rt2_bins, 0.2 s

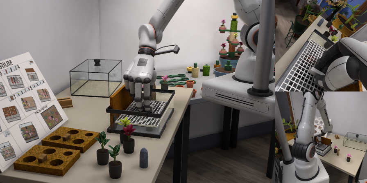R 270 411 66, -1 2 -100, -52 85 2, 9, tips 21 51 177, 34 80 179, 8 81 178, -14 61 80, -31 59 72. Base. Camera -673 1294 526, 71 -64 -30, -67 -75 0

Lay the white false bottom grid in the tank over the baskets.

0 128 128 128 128 128 128 233 128 127 128 128 130 128 128 130 128 128 128 128 128 128 128 128 128 128
